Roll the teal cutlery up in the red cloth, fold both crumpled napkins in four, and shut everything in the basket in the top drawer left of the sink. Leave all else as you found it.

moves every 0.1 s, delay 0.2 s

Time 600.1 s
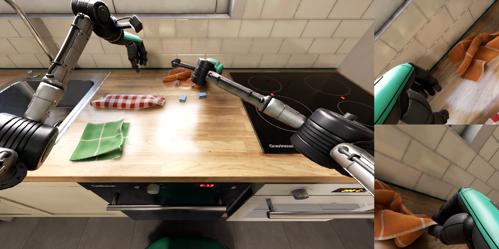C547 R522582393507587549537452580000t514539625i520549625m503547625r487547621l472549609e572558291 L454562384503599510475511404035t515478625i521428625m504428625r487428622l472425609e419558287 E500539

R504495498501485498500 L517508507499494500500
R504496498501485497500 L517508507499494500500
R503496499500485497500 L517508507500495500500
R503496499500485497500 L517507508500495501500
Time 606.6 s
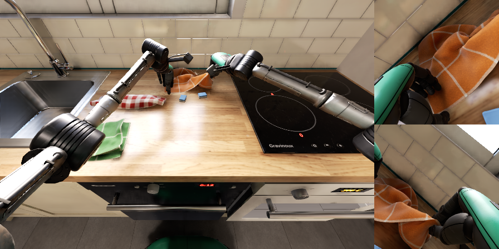C547 R526577392484587547473450582000t513540625i520548625m503547625r487547621l472549609e594551284 L479590388500600500498500400039t515480624i521426625m503426625r487426622l472424609e439562291 E500539

L499503499500501500500t499496500i500504500m500504500r500505500l500505500
Li500504500m500504500r500505500l500505500
Lt500497500i500504500m500504500r500505500l500505500
Lt500496500i500504500m500504500r500505500l500506500
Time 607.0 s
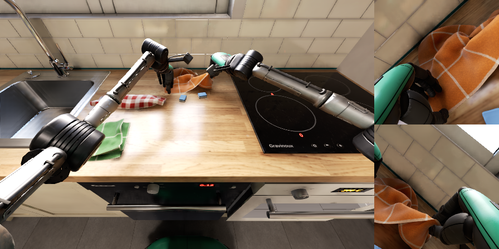C547 R526577392484587547473450582000t513540625i520548625m503547625r487547621l472549609e594551284 L479590388500600501497501400029t515475624i521431625m504432625r487433622l472430609e439562291 E500539

Li500504500m500504500r500505500l501506500
Lt500495500i500504500m500504500r500505500l501506500
Lt500495500i500504500m500504500r500505500l500506500
Lt500494500i500504500m500505500r500505500l500506500
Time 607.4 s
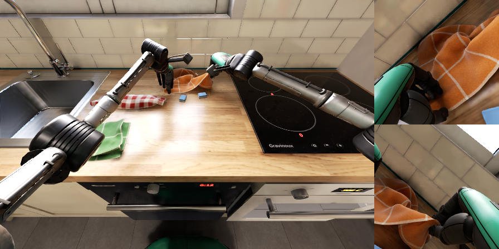C547 R526577392484587547473450582000t513540625i520548625m503547625r487547621l472549609e594551284 L479590388500600500497500400022t515473625i521436625m504437625r487439622l472437609e439563291 E500539

Lt499493499i500504500m500505500r500505500l500506500
Lt499492499i500504500m500505500r500505500l500506500
Lt500492499i500504500m500505500r500505500l500506500
Lt500494500i500504500m500505500r500506500l500505500
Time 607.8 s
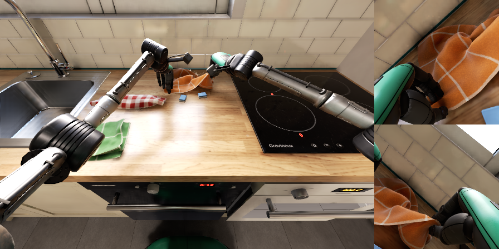C547 R526576392484587547473450582000t513540625i520548625m503547625r487547621l472549609e594551284 L479590388500600500497500400013t515470625i521441625m504442625r487445622l472445610e439562291 E500539

Lt500494500i500504500m500505500r500505500
Lt500494500i500504500m500505500
Lt500493499i500504500m500505500
Lt500491499i500505500m500504500
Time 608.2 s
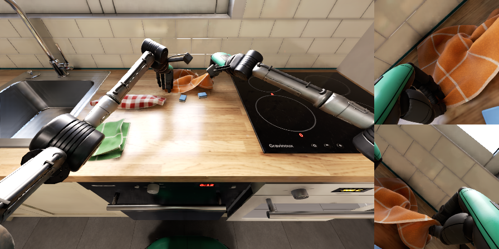C547 R526577392484587547473450582000t513540625i520548625m503547625r487547621l472549609e594551284 L479590388500600500497500400002t515465625i521446625m504448625r487452622l472451610e439562291 E500539

Lt500491499i500505500
Lt500493499m500502499
Lt501485495i499506498m501505498
L499504501t502477491i499510496m501507497
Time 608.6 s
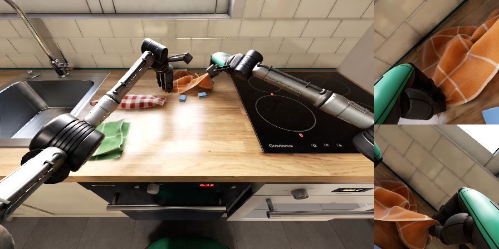C547 R526577392484587547473450582000t513540625i520548625m503547625r487547621l472549609e594551284 L479590388500600500497500400000t515463626i521449626m503451626r487453622l472451610e439562291 E500539

Lt503470488i498514494m501509496
Lt503471488
hold
hold
hold
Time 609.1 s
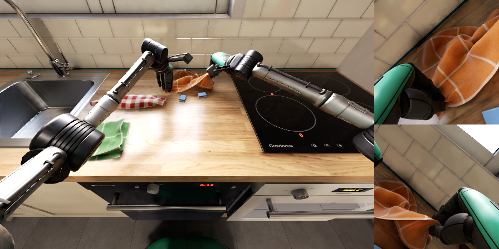C547 R526577392484587547473450582000t513540625i520548625m503547625r487547621l472549609e594551284 L479590388500600500497500400000t514462626i519449626m503452626r487453622l472451610e439562291 E500539

R500499501 L499500500501499500500
R501497501499501500500 L499496500502499500500
R503495501498503499500 L499490501504500500500
R504492500497504499500 L499482501506500500500
R504490500497504499500 L499477501507500500500
R505488500497505499500 L499476501507500500500
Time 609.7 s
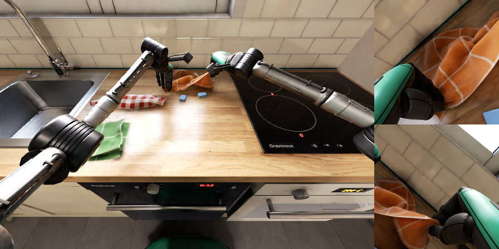C547 R526576392485587546474451583000t513540625i520548625m503547625r487547621l472549609e594550284 L479588388500600503497503400000t514462626i518449626m503452626r487453622l472451610e438563290 E500539

R505487500496505499500 L498476502507501499500
R505486501496505499500 L497476502507502499500
R505484501496504499500 L497477503506502499500
R505484501496504499500 L497477503506502500500
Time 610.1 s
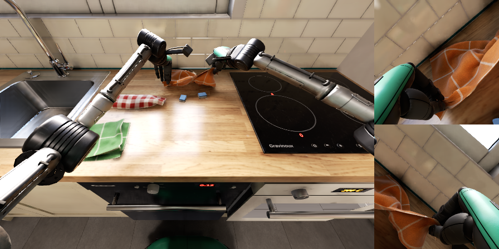C547 R528572392489590543479456587000t513540625i520548625m503547625r487547621l472549609e593548285 L479579389500599513497513401000t514462626i518449626m503452626r487453622l472451610e436563290 E500539

R505484501496505499500 L497476503507502500500
R505485500496505499500e496487504 L497476503507503500500
R505485501497504499500 L497478503506503499500
R505486501497504499500 L498480502506502499500
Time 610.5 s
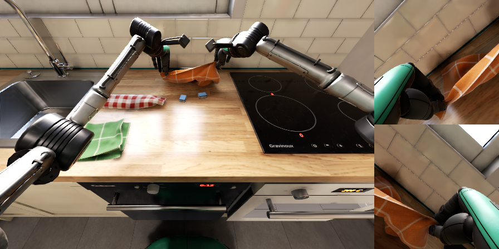C547 R530565393493592539484461591000t513540625i520548625m503547625r487547621l472549609e592544287 L477569391501598522494522403000t514462626i518449626m503452626r487453622l472451610e433561290 E500539

R503490500497503500500 L498485501
R502492500498502500500 L499490501503501500500
L499495501
hold
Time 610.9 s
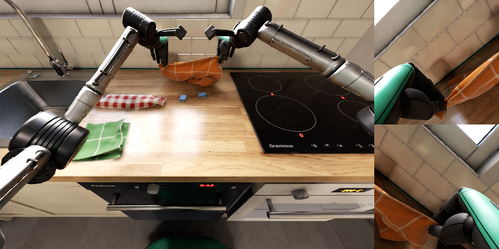C547 R532560393496594535489465593000t513540625i520548625m503547625r487547621l472549609e590540288 L477561392503596529491529405000t514462626i518449626m503452626r487453622l472451610e432560290 E500539

hold
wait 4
R501497499 L500498500
R501492499e497501499 L500493499e502495498
R500485499e494499498 L500485499501500500500e504488497
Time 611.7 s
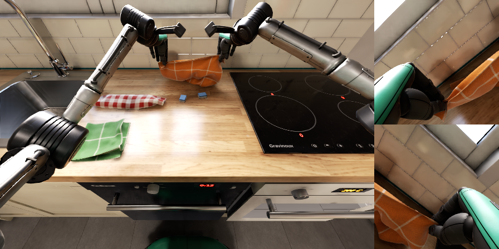C547 R532559393496594534490466593000t513540625i520548625m503547625r487547621l472549609e590539288 L476560392503595530491531405000t514462626i518449626m503452626r487453622l472451610e431560290 E500539

R500479499501500500500e492493497 L500478499e506481495
R500475498e491489497 L500476498e508478495
R500471499e490486497 L500472498e509475495
R500473500e490484497 L499473499e508474496
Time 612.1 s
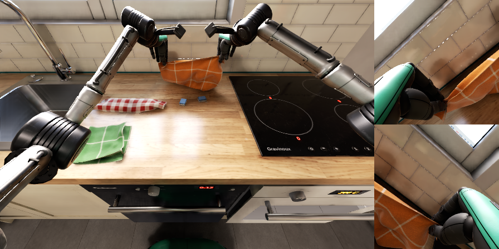C546 R532559394496594534489465593000t513540625i520548625m503547625r487547621l472549609e588543289 L476559394503595531491531405000t514462626i518449626m503452626r487453622l472451610e433560291 E500539

R500477500e492483497 L500477500e506475495
R500479500e493483497 L500480500e505476495
R500480500e493483497 L500480500e505477495
R500478500e493482497 L500479500e505476496
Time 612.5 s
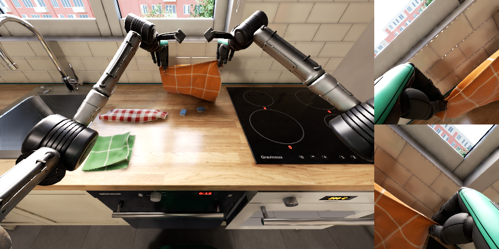C544 R532558398496594535489465593000t513540625i520548625m503547625r487547621l472549609e584547292 L476559398503595531491531405000t514462626i518449626m503452626r487453622l472451610e436560293 E500539

R500480500e494482497 L500480500e504477496
R500479500e494482497 L499479500e504477496
R500481500e494482497 L499480500e504477496
R500479500e494481497 L500479500e504476496
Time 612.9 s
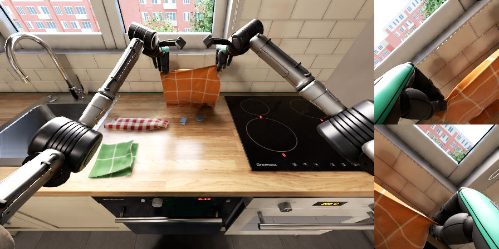C543 R532559401496594535490465593000t513540625i520548625m503547625r487547621l472549609e581549294 L476560401503595531491531405000t514462626i518449626m503452626r487453622l472451610e438560295 E500539

R500477500e494480497 L500479500e504475497
R501478500e494481498 L500479500e504476497
R500479500e494481498 L500479500e504476497
R500480500e494482498 L500480500e504477497
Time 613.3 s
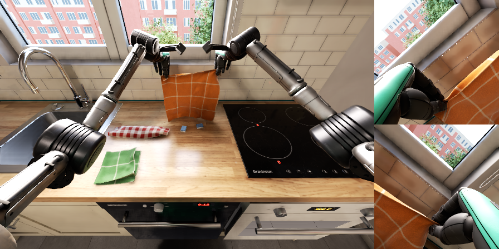C541 R532561404496594535490465593000t513540625i520548625m503547625r487547621l472549609e579551296 L476562404503595531491531405000t514462626i518449626m503452626r487453622l472451610e440560296 E500539

R500479500e493481498 L500479500e505476497
R500479500e493482498 L500480500e505477497
R500482500e493483498 L500481500e504478497
R500487500e494488498 L499487500e503483498
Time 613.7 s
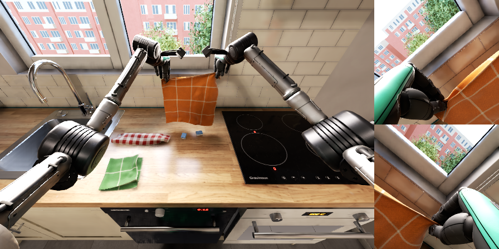C540 R532562406496594534490465593000t513540625i520548625m503547625r487547621l472549609e576554297 L476563406503595531491531405000t514462626i518449626m503452626r487453622l472451610e442561297 E500539

R500493500e494496499 L499494500e504492500
Re496502500
L500500500
hold
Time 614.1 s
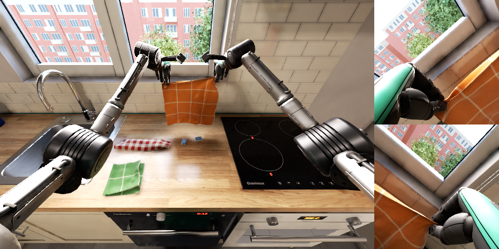C540 R532565407496594535489465593000t513540625i520548625m503547625r487547621l472549609e573557297 L476566407503595531491531405000t514462626i518449626m503452626r487453622l472451610e443562297 E500539

hold
R500498499
hold
hold
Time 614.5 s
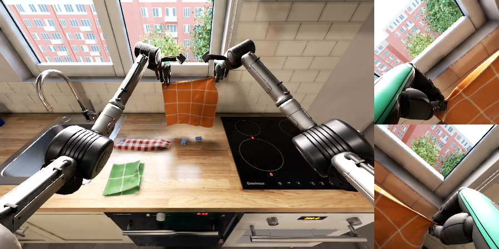C540 R532565407496594534490465593000t513540625i520548625m503547625r487547621l472549609e573558297 L476566407503595531491531405000t514462626i518449626m503452626r487453622l472451610e443562297 E500539

hold
hold
hold
hold
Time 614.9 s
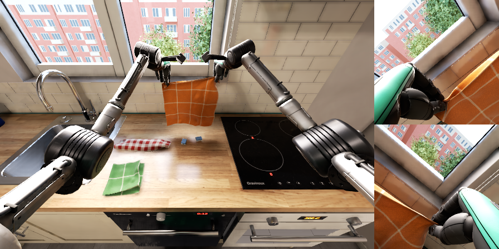C540 R532565407496594535490465593000t513540625i520548625m503547625r487547621l472549609e573558297 L476566407503595531491531405000t514462626i518449626m503452626r487453622l472451610e443562297 E500539

hold
hold
hold
hold
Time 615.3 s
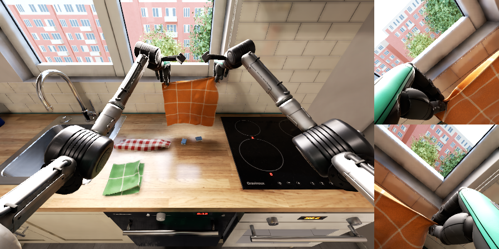C540 R532565407496594535490465593000t513540625i520548625m503547625r487547621l472549609e573558297 L476566407503595531491531405000t514462626i518449626m503452626r487453622l472451610e443562297 E500539

hold
hold
hold
hold
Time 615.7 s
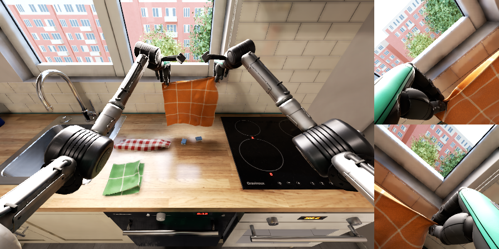C540 R532565407496594535490465593000t513540625i520548625m503547625r487547621l472549609e573558297 L476566407503595531491531405000t514462626i518449626m503452626r487453622l472451610e443562297 E500539

B493499500
B480498499
B463498499
B452497499
B445496499
B446496498
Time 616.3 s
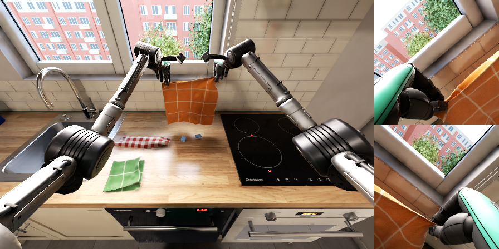C540 R532566407496594534490466594000t513540625i520548625m503547625r487547621l472549609e573557294 L476567406503595530491530405000t514462626i518449626m503452626r487453622l472451610e443562294 E500539

B454497498
R500503506499500500500 B469498499
B486499500
hold
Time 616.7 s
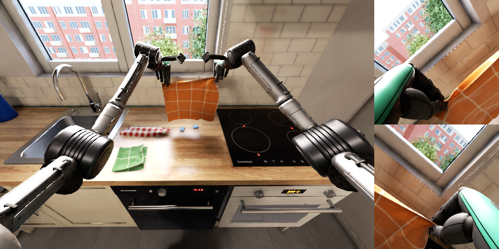C539 R532563408496593535490464593000t513540625i520548625m503547625r487547621l472549609e573558300 L476564408503595532491532406000t514462626i518449626m503452626r487453622l472451610e443562300 E500539

hold
L500501503499500500500
hold
hold
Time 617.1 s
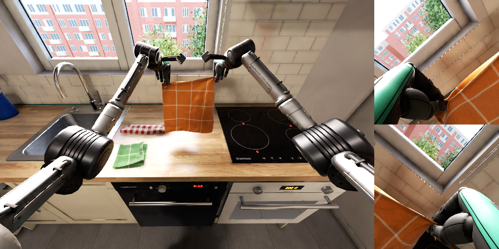C540 R532565407496594534490466593000t513540625i520548625m503547625r487547621l472549609e573557296 L476566407503595531491531405000t514462626i518449626m503452626r487453622l472451610e443562296 E500539

hold
hold
hold
hold
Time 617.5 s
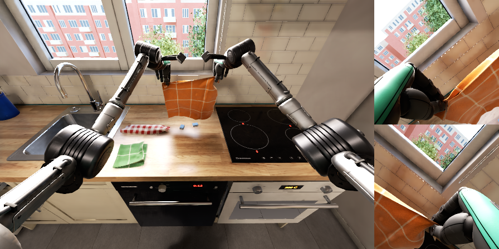C540 R532564408496594535490465593000t513540625i520548625m503547625r487547621l472549609e573557298 L476565407503595531491531405000t514462626i518449626m503452626r487453622l472451610e443562298 E500539

hold
hold
hold
hold
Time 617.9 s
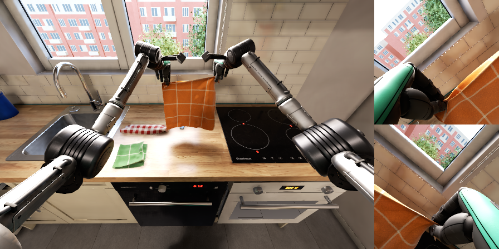C540 R532565407496594534490466593000t513540625i520548625m503547625r487547621l472549609e573557297 L476566407503595531491531405000t514462626i518449626m503452626r487453622l472451610e444562297 E500539

hold
hold
hold
hold
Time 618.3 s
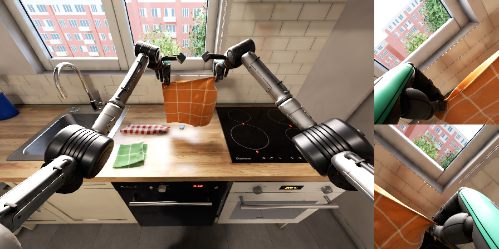C540 R532565407496594534490466593000t513540625i520548625m503547625r487547621l472549609e573557297 L476565407503595531491531405000t514462626i518449626m503452626r487453622l472451610e444562297 E500539

hold
hold
hold
hold
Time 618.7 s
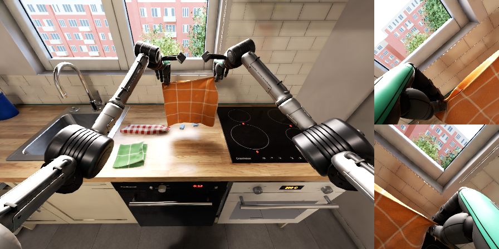C540 R532565407496594534490466593000t513540625i520548625m503547625r487547621l472549609e573557297 L476566407503595531491531405000t514462626i518449626m503452626r487453622l472451610e444562297 E500539

hold
hold
hold
hold
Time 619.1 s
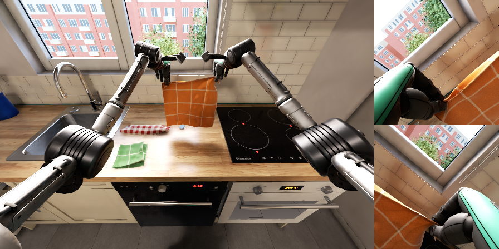C540 R532565407496594534490466593000t513540625i520548625m503547625r487547621l472549609e573557297 L476566407503595531491531405000t514462626i518449626m503452626r487453622l472451610e444562297 E500539

hold
hold
hold
hold
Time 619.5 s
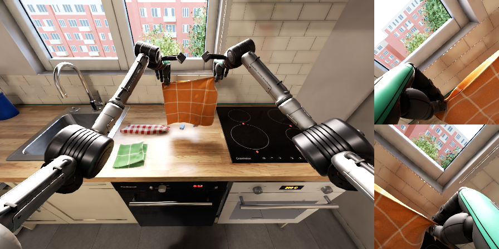C540 R532565407496594534490466593000t513540625i520548625m503547625r487547621l472549609e573557297 L476566407503595531491531405000t514462626i518449626m503452626r487453622l472451610e444562297 E500539

hold
hold
hold
hold
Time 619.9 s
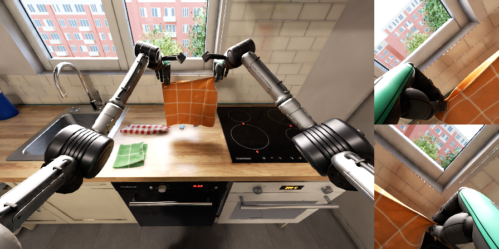C540 R532565407496594534490466593000t513540625i520548625m503547625r487547621l472549609e573557297 L476566407503595531491531405000t514462626i518449626m503452626r487453622l472451610e444562297 E500539

hold
hold
hold
hold
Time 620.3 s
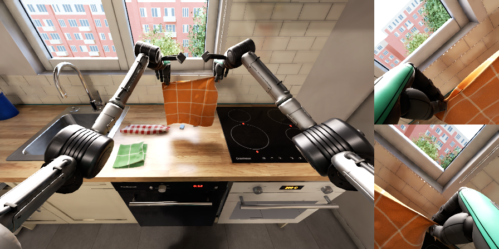C540 R532565407496594534490466593000t513540625i520548625m503547625r487547621l472549609e573557297 L476566407503595531491531405000t514462626i518449626m503452626r487453622l472451610e444562297 E500539

hold
hold
hold
hold
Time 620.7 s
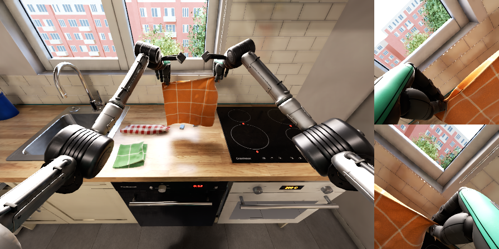C540 R532565407496594534490466593000t513540625i520548625m503547625r487547621l472549609e573557297 L476566407503595531491531405000t514462626i518449626m503452626r487453622l472451610e444562297 E500539

hold
hold
hold
hold
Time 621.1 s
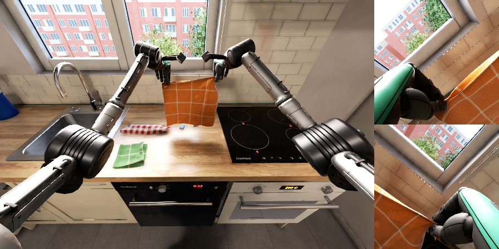C540 R532565407496594534490466593000t513540625i520548625m503547625r487547621l472549609e573557297 L476566407503595531491531405000t514462626i518449626m503452626r487453622l472451610e444562297 E500539

hold
hold
hold
R500500499 L500500499
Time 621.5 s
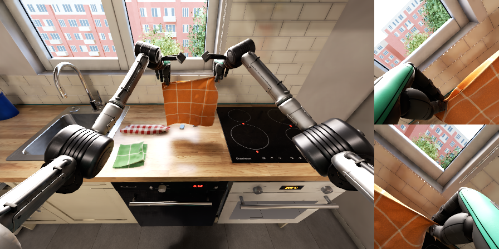C540 R532565407496594534490466593000t513540625i520548625m503547625r487547621l472549609e573557297 L476566407503595531491531405000t514462626i518449626m503452626r487453622l472451610e444562297 E500539

R500500493 L500499493e493503499
R500500485499500500500 L499499485499500500500e485507497
R499500473498500500500 L499499473498500500500e475511494
R499501463496500500500 L499501463497500500500e473516491
R498502456496500500500 L499501455497500500500e476519489
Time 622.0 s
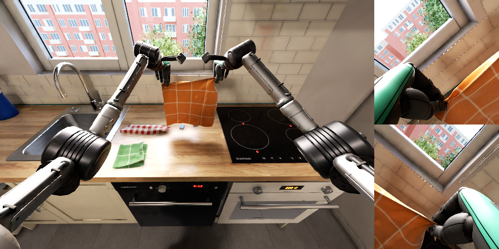C540 R532565405496594534490466593000t513540625i520548625m503547625r487547621l472549609e575559296 L476565404503595531491531405000t514462626i518449626m503452626r487453622l472451610e441563296 E500539

R498502452495500499500 L500501452496500500500
R499503451495500499500 L500501450496500501500
R499502451495499500500 L499500451496501501500
R499503451494499500500 L499500451495501500500
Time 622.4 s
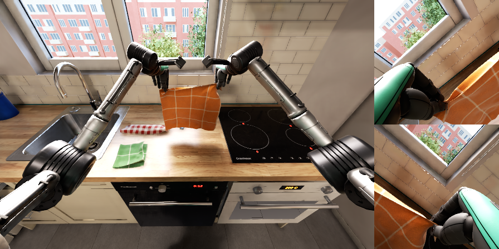C540 R532566388497595530490470595000t513540625i520548625m503547625r487547621l472549609e583565291 L476566388503596527491528404000t514462626i518449626m503452626r487453622l472451610e431571292 E500539

R498502451494500499500 L499500451495500500500
R498502451494500499500 L499500451495500501500
R498502452495500500500 L499501451496500501500
R499503453495500500500e514503488 L499501453496500500500
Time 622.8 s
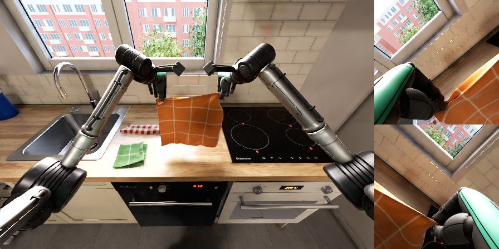C540 R531567368497597524489476596000t513540625i520549625m503547625r487547621l472549609e590569285 L476566368502597523491523403000t514462626i518449626m503452626r487453622l472451610e425578286 E500539

R499503455495500499500 L500501455496500500500
R500502459496499499500 L500501458496500501500
R500502461496499500500 L500502461496500501500
R500503463496500500500 L500502463496500500500
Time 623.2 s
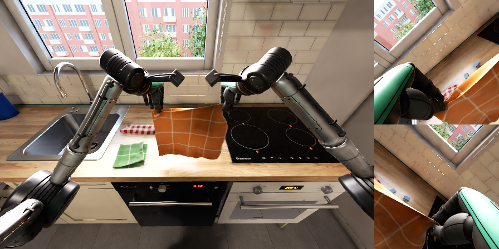C540 R531568349498598519489481598000t513540625i520549625m503547625r487547621l472549609e596571280 L476567349502598519491519402000t514462626i518449626m503452626r487453622l472451610e422583281 E500539

R500503464 L500502464496500500500e495504494
R500503467497500499500 L500502467e490499495
R500504471 L500503471498500501500e486496497
R499505479 L500505478e487496497
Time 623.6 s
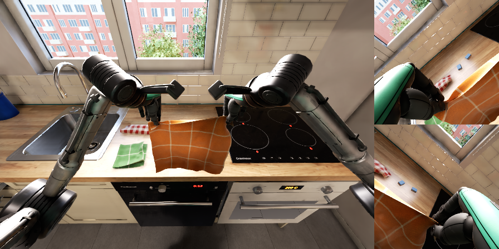C540 R531569334498599515489485598000t513540625i520549625m503547625r487547621l472549609e600573275 L476568333502599515491515401000t514462626i518449626m503452626r487453622l472451610e420586278 E500539

R500507486498500500500 L499507486498500500500e488497496
R500510492 L500510492e485496494
R500515495 L500515495e481495492
R499521497 L500521497e479496489
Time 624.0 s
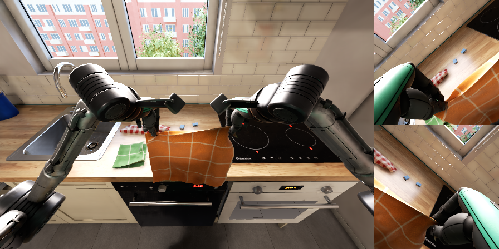C540 R531571324499599513489487598000t513540625i520549625m503547625r487547621l472549609e602574273 L476570324501599513491513401000t514462626i518449626m503452626r487453622l472451610e415584276 E500539

R500526498 L500526498e482502485
R500527500 L500527499
R500526500 L500526499
R500520500 L500520500
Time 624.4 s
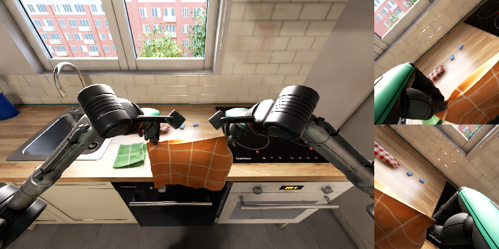C540 R531579323499599512489488599000t513540625i520549625m503547625r487547621l472549609e604577268 L476578322501599512491512401000t514462626i518449626m503452626r487453622l472451610e407583271 E500539

R500513500 L500513500
R500506500 L500507500
hold
R500500500
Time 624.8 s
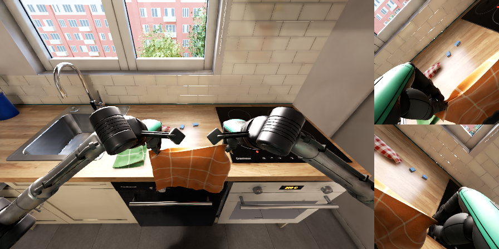C540 R531587323499599512489488599000t513540625i520549625m503547625r487547621l472549609e606579263 L476586322501599512491512401000t514462626i518449626m503452626r487453622l472451610e405586266 E500539

hold
hold
hold
hold
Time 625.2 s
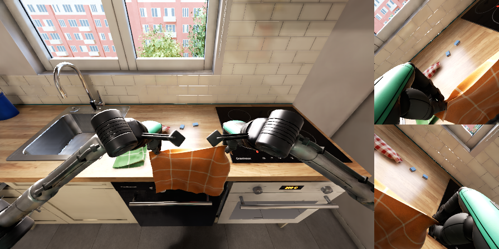C540 R531588323499599512489488599000t513540625i520549625m503547625r487547621l472549609e606579262 L476587322501599512491512401000t514462626i518449626m503452626r487453622l472451610e404586266 E500539

hold
hold
hold
R500502503 L500502503
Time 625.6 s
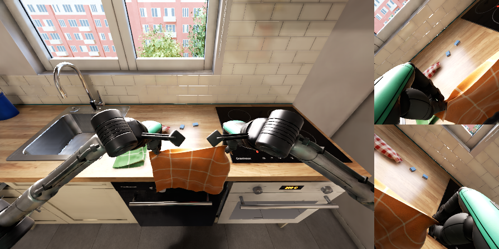C540 R531588323499599512489488599000t513540625i520549625m503547625r487547621l472549609e606579262 L476587322501599512491512401000t514462626i518449626m503452626r487453622l472451610e404586266 E500539

R500505506 L500505506
R500510512 L499510511
R500514516 L499514516
R500517520 L499517520500501500500
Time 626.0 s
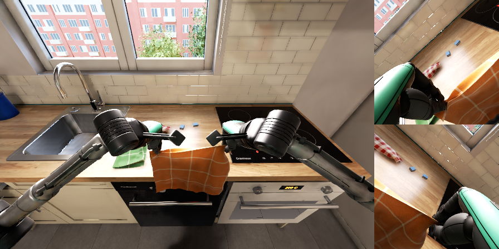C540 R531589325499599512489488599000t513540625i520549625m503547625r487547621l472549609e606579262 L476588324501599512491512401000t514462626i518449626m503452626r487453622l472451610e404586266 E500539

R500518521 L499518521
R500519522 L499519522
R500518523501500500500 L500518522
R500517523 L500517523
